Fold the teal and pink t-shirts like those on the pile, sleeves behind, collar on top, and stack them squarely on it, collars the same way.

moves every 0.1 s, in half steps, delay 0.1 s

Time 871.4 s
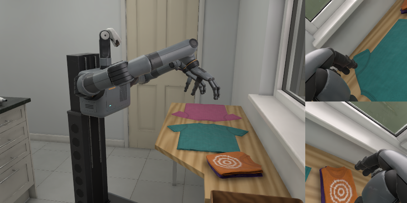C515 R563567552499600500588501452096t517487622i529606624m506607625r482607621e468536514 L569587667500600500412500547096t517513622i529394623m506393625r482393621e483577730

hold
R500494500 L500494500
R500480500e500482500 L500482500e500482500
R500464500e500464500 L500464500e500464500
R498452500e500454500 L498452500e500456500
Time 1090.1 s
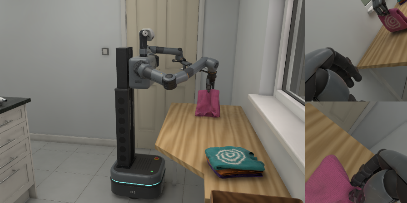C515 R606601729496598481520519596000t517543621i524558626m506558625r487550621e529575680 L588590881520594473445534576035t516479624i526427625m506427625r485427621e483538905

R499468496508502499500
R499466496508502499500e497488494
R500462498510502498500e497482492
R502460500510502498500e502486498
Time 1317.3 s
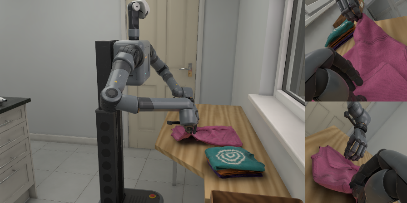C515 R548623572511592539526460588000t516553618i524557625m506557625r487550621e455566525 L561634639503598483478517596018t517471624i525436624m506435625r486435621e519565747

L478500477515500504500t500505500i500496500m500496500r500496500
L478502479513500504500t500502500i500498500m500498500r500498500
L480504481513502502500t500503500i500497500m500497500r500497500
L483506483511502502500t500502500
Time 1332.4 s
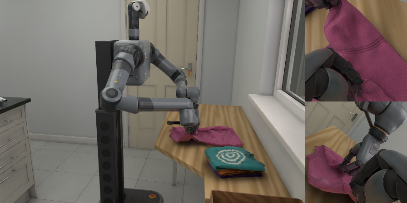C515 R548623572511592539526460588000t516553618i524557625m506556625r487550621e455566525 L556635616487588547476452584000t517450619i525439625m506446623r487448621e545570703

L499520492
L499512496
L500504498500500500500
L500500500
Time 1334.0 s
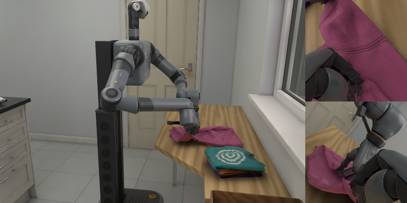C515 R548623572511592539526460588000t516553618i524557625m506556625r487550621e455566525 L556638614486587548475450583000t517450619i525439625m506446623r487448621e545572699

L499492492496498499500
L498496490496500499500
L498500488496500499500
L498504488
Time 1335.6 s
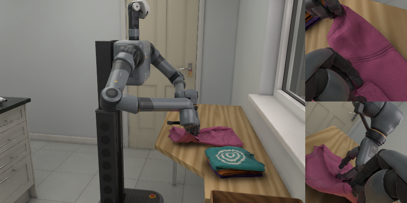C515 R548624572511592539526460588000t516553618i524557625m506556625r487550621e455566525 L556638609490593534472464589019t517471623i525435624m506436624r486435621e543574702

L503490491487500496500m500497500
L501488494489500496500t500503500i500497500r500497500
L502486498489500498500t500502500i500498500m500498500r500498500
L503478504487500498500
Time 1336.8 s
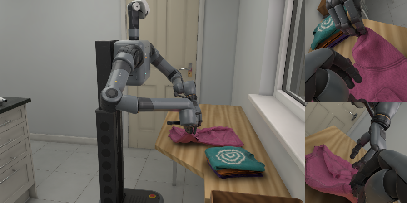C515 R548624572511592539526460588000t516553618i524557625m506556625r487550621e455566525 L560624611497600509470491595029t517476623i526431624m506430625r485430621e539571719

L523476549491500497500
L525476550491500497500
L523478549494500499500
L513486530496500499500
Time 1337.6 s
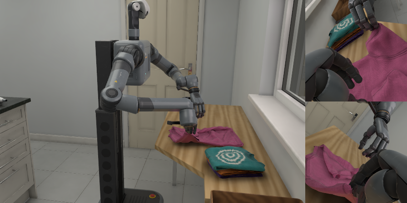C515 R548624572511592539526460588000t516553618i524557625m506556625r487550621e455566525 L566616625500600500470500596029t517476623i526431624m506430625r485430621e535563735

hold
hold
hold
L500500500
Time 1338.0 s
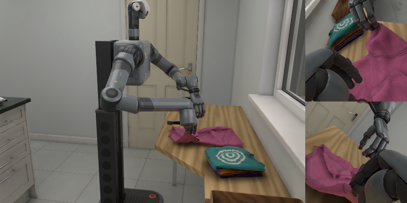C515 R548624572511592539526460588000t516553618i524557625m506556625r487550621e455566525 L566616625500600500470500596029t517476623i526431624m506430625r485430621e535563735

hold
L500500502
R499494506498500500500 L506500511
R500486510496500501500 L514498520
R500482514494500503500 L519498525498498500500
R500482514492502503500 L519498527496498499500
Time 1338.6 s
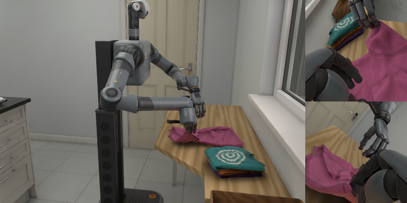C515 R548622573511592537526461588000t516553618i524557625m506556625r487550621e455565524 L568616628500600500470500596029t517476623i526431624m506430625r485430621e535562736

R501480516490502502500 L519500527
R501480518490502502500e504478487 L519500525498500500500
R503480520490502504500e508478486 L521498527498500500500
R502480522490502504500e508482488 L521498527498500498500
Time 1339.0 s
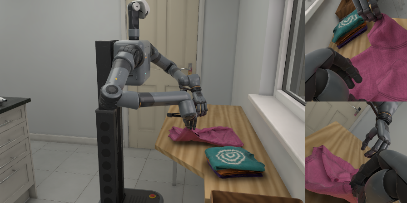C515 R548618576510595531528468591000t516553618i524557625m506556625r487550621e456561522 L572616633501600498470502595029t517476623i526431624m506430625r485430621e533558741

R502480524490504502500e508484488 L519500527498498498500
R502480526490504502500 L519500527
R501482528489502504500i498477489 L519498525498500500500
R503486530489502504500 L521498525498500498500
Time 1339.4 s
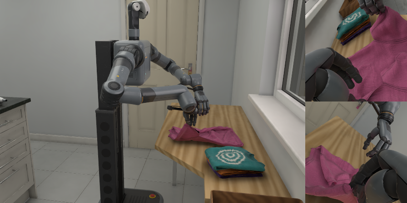C515 R548614581508597523531475592000t516554618i524556625m506554624r487550621e458558519 L576615639501600496469504595029t517476623i526431624m506430625r485430621e531555744

R505488532489504504500 L521500525498498498500
R506488534487504504500r500499500 L519500525
R505486538487504504500 L519500525498500500500
R505486540487504504500t506523486 L520500523496500501500
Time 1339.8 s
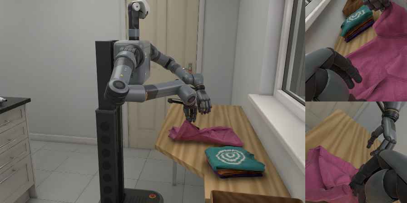C515 R549611588505599513533486593000t516554618i524556625m506554624r487550621e463557518 L580615645502600495468506595029t517476623i526431624m506430625r485430621e530551747

R505490540487504506500 L520500523
R507492541485506507500m500488494 L518500521498498498500
R507494541485506505500 L518500521498498498500
R505496542487506504500t506523485i498476488 L518500521
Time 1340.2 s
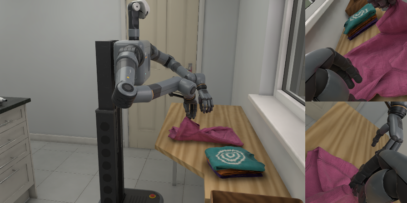C515 R550609596501600502537498593000t516554618i524557625m506554624r487549621e472560519 L584615650502600492468508594029t517476623i526431624m506430625r485430621e529548749

R505500542487506506500 L517500517498500498500
R505504540485506507500 L517502515498498498500
R507510539485506507500 L517502515
R507514539487506506500 L517500515498500500500
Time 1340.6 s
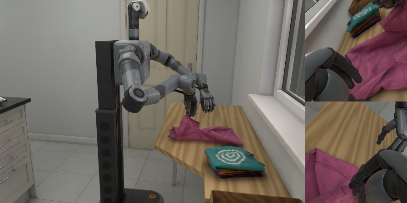C515 R551609605496600491541510591000t516554618i524557625m506554624r487549621e482567524 L588615654503600491467510594029t517476623i526431624m506430625r485430621e529546750

R505514542487506506500 L517500515e504486501
R505516540487508506500 L515502516498498498500
R506518537487508508500 L515502514
R506520535487508508500 L515502514
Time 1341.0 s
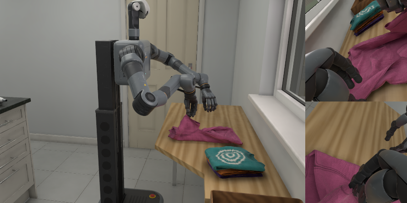C515 R552612613491598481545521587000t516554618i524557625m506554624r487549621e493572532 L592615657504599489467511594029t517476623i526431624m506430625r485430621e529544751

R506520534489508506500 L517502513498500500500
R505520532491508506500 L514502512498498498500
R505522530491508506500 L514502512498498498500
R505524528491508506500 L512504512
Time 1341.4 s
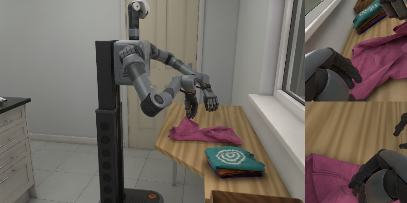C515 R553617621484595473549532582000t516554618i524557625m506554624r487549621e501576540 L595616660504599488466513593029t517476623i526431624m506430625r485430621e529544751

R505528528493508505500 L514504510
R504528526494508503500 L514504508
R504528524494508503500 L512502508498498498500
R504528522494508503500 L510502508
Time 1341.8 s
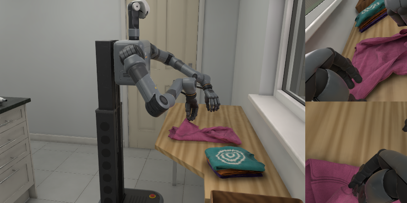C515 R554623626478592468552538576000t516554618i524557625m506554624r487549621e506579547 L598617663504599487466514593029t517476623i526431624m506430625r485430621e529544751

R503526520495506505500 L510504508
R503526520496506503500 L511504506498500500500
R503526516496506503500 L511504504
R500524514496506503500 L509504505
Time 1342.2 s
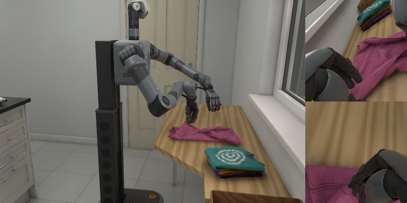C515 R555629631474590466555543572000t516554618i524557625m506554624r487549621e509581553 L600617664505599486465515593029t517476623i526431624m506430625r485430621e529544751

R500522512498504502500 L509504505500498498500
R502522512498504500500 L509504505
R502522512498504500500 L509504503
R502518510498504502500 L509504503498500500500
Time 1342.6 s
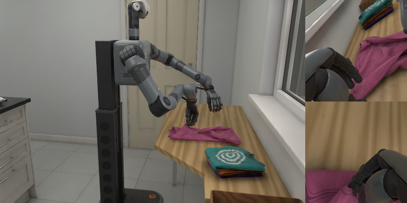C515 R555634634471589465557546568000t516553619i524557625m506554624r487549621e510582557 L602618665506599485465516592029t517476623i526431624m506430625r485430621e530545750

R501512504
R500504502
hold
hold
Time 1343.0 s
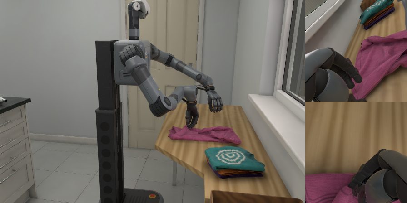C515 R555637635469588464557547567000t516553619i524557625m506554624r487549621e510583559 L603619666506599484465517592029t517476623i526431624m506430625r485430621e530546750

R500504500502500498500
R500508500503502495500
R500508502503502495500
R500506502504500497500t506523485i498476488
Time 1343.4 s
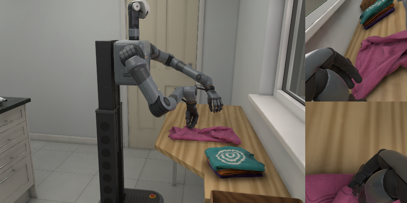C515 R555638635470589466558545567000t516553619i524557625m506554624r487549621e509583559 L603619666506599484465517592029t517476623i526431624m506430625r485430621e530546750

R500504502504500497500t504515492i498481492m500491496r500502500
R502502502503500495500t502498501i499491497m500498499r500505500
R502500502505500495500t501482505i500501499m500505500r499508500
R502500500506500497500i500500499m500502500
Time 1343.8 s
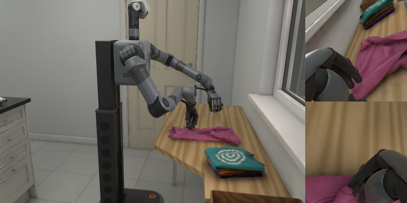C515 R556639636473591468560542568000t516553619i524557625m506554625r487551621e508584558 L603619666506599484465517592029t517476623i526431624m506430625r485430621e530546750

R500500502504500497500t501474505i501505499m500507500r499509500
R500500502503500495500t501486503i500502500m500502500r500503500
R503498504505500495500t500491500i501507500m500507500r499507500
R503498504505500495500t499500500i500503500m500503500r500503500
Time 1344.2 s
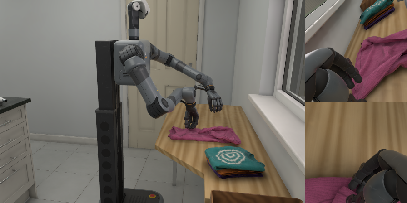C515 R556639636475593471561538570013t517531624i525560624m506560624r486560621e506584557 L603619666506599484465517592029t517476623i526431624m506430625r485430621e530546750

R503498506505500495500t500497499i501506500m500507500r499507500
R505498507507500495500t500499500i500502500m500503500r500503500
R506496509507500493500t500496500i500504500m500505500r500505500
R506496509507500493500m500502500r500502500
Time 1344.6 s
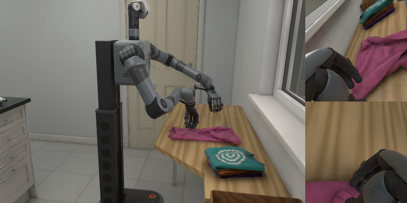C515 R557638638479595476562532571021t517528623i525565624m506565624r486566621e505584556 L603619666506599484465517592029t517476623i526431624m506430625r485430621e530546750

R506494509507500495500t500497500i500503500m500503500r500503500
R505492507509500494500i500503500m500502500
R505488505509500492500t500498500r500502500
R507484503507500493500m500501500
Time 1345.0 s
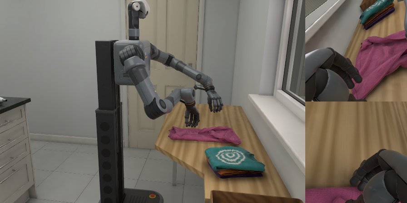C515 R558637640483597481564525573027t517525624i525568624m506568624r485569621e504585555 L603619666506599484465517592029t517476623i526431624m506430625r485430621e530546750

R506478501507500493500m500501500
R504474501509500492500
R506470499509500492500
R508468497509500492500
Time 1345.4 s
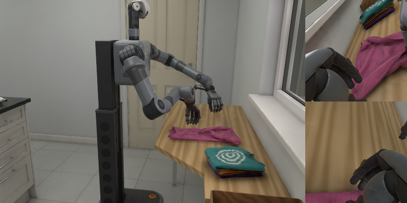C515 R560633641489599487565517574029t517524624i526570624m506570624r485570621e502585553 L603619666506599484465517592029t517476623i526431624m506430625r485430621e530546750

R510470496509500492500
R511474492507500493500
R515476481507500493500
R517476471507500493500
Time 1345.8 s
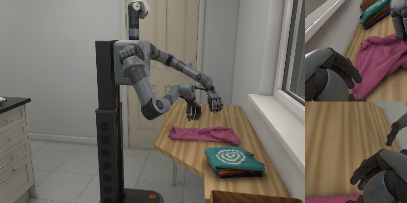C515 R562626640495600493566508575029t517524624i526570624m506570624r485570621e500584550 L603619666506599484465517592029t517476623i526431624m506430625r485430621e530546750

R521476460507502495500
R522478452507502495500
R525478445507502495500
R526480441507502495500
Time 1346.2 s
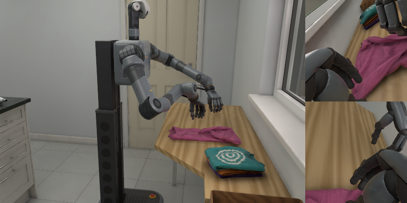C515 R567621632499600499566501575029t517524624i526570624m506570624r485570621e497581543 L603619666506599484465517592029t517476623i526431624m506430625r485430621e530546750

R526482439505502495500
R526486439505502493500
R526490439505502493500
R524492441505502495500
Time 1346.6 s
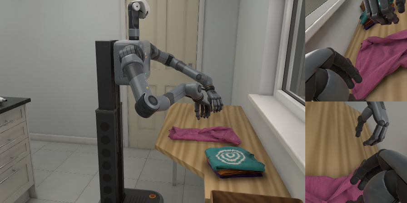C515 R573617619504600504567494574029t517524624i526570624m506570624r485570621e494575535 L603619666506599484465517592029t517476623i526431624m506430625r485430621e530546750

R523496445505502495500
R520500450505502495500
R520502452504502497500
R520502452504502497500
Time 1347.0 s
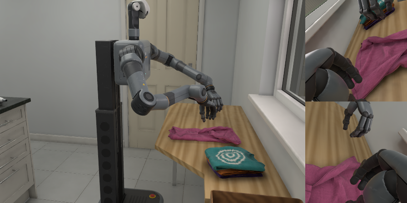C515 R579616607508599508568489572029t517524624i526570624m506570624r485570621e490570529 L603619666506599484465517592029t517476623i526431624m506430625r485430621e530546750

R518504452503502495500
R518506452505502495500
R516508455505500495500
R516510453503502495500
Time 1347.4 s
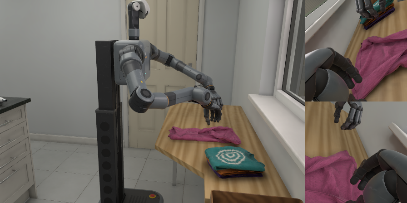C515 R583617597511599511569484571029t517524624i526570624m506570624r485570621e488566525 L603619666506599484465517592029t517476623i526431624m506430625r485430621e530546750

R516510455
R516512455504502497500
R516514455
R513514459504502497500
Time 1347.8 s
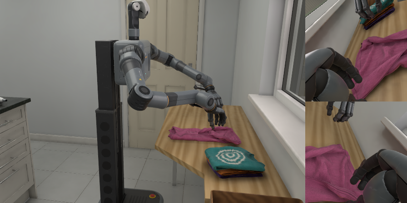C515 R587619587514598514569481570029t517524624i526570624m506570624r485570621e487563523 L603619666506599484465517592029t517476623i526431624m506430625r485430621e530546750

R510506476
R503502491500500498500
hold
hold
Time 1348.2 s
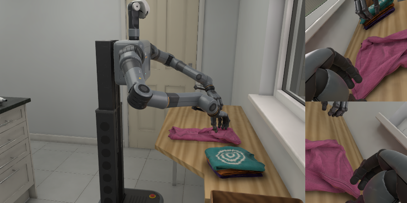C515 R589621581515598515569478569029t517524624i526570624m506570624r485570621e487562522 L603619665506599484465517592029t517476623i526431624m506430625r485430621e530546750

hold
hold
hold
Re501504496 L500498500e500500502
Re501508494 Le501504504
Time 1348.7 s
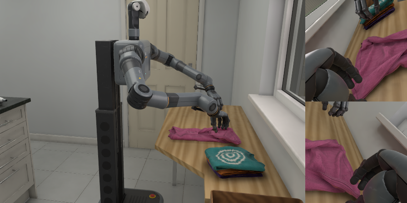C515 R589621581516598515569478569029t517524624i526570624m506570624r485570621e486562522 L603619666506599484465517592029t517476623i526431624m506430625r485430621e530546750

R500498500e501512494 Le499510506
Re501516494 L500498500e499514506
R500498500e501520494 Le499516506
Re501520492 Le497518507
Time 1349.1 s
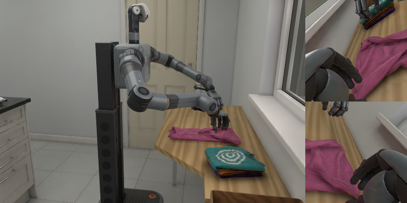C515 R589621581516598515569478569029t517524624i526570624m506570624r485570621e486564520 L603619666506599484465517592029t517476623i526431624m506430625r485430621e530548751

Re501522492 Le497520507
Re501524492 Le499520506
Re501524492 Le499520506
Re501524492 L500500500e499522506
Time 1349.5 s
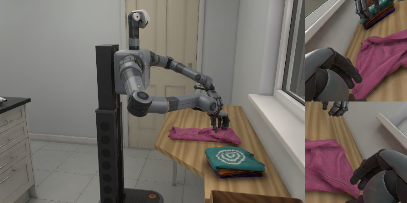C515 R589621581516598515569478569029t517524624i526570624m506570624r485570621e486569519 L603619666506599484465517592029t517476623i526431624m506430625r485430621e529552752

Re501522494 Le499522504
Re501520494 Le499520504
R500500500e501518496 Le499518504
R498502500e501516496 L500502500e498516502
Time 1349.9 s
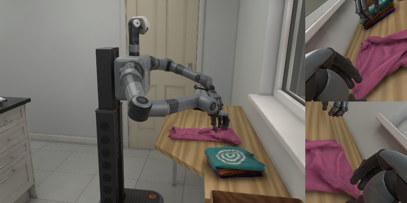C515 R589621581516598515569478569029t517524624i526570624m506570624r485570621e487574517 L603619666506599484465517592029t517476623i526431624m506430625r485430621e529556753

Re501512496 Le500512502
hold
hold
hold
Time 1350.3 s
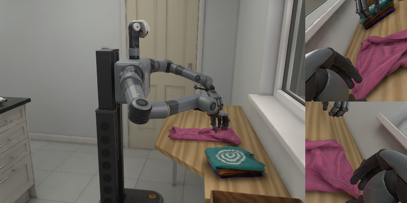C515 R589621581516598515569478569029t517524624i526570624m506570624r485570621e487577516 L603618666506599484465517592029t517476623i526431624m506430625r485430621e529559754

hold
R500502500
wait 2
R508500499 L508502499
R518500499498500502500 L515504495502498500500
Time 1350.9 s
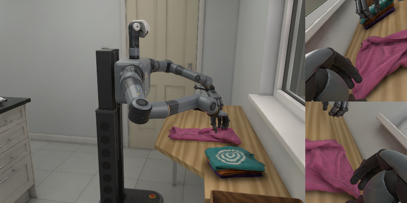C515 R589621581516598515569478569029t517524624i526570624m506570624r485570621e487577516 L603619666506599484465517592029t517476623i526431624m506430625r485430621e529559754

R526502500 L523506492504498501500
R528504499496500503500 L527508491504498501500
R533504500497500505500 L529510491504496501500
R535506500497500505500 L529512489
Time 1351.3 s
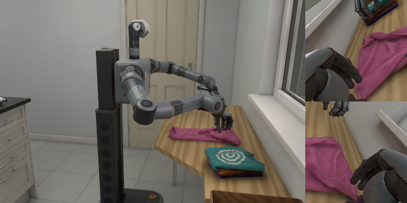C515 R595622581513598513569481569029t517524624i526570624m506570624r485570621e492578518 L609620664505599487463514592029t517476623i526431624m506430625r485430621e532561751

R536506500496500503500 L530514487504498501500
R537510502496500503500 L530518487504496501500
R535510502497500505500 L528518487504496501500
R533512504495500505500 L526522487504498501500
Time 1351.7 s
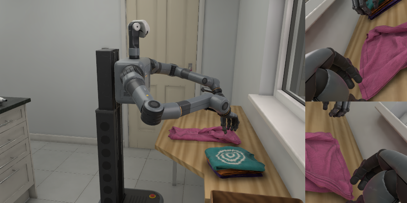C515 R603624581510599511570485570029t517524624i526570624m506570624r485570621e500580522 L615624662504599490460511591029t517476623i526431624m506430625r485430621e537565746

R533514504494500503500 L524522486506498501500
R529518505494500503500 L522524486506498501500
R525520506497500505500 L518524487504498501500
R523522506497500505500 L516524485504498501500
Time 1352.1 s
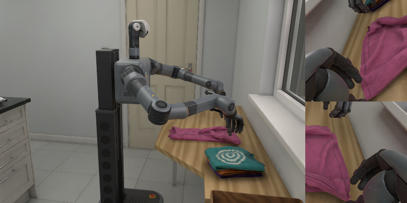C515 R610627582507600507570490571029t517524624i526570624m506570624r485570621e508581526 L621629659503600494459507591029t517476623i526431624m506430625r485430621e542568740

R519522505496500503500 L512526488
R517522505496500503500 L508524490502498500500
R511520506496500503500 L507520491502498502500
R509514505 L505514491502500502500
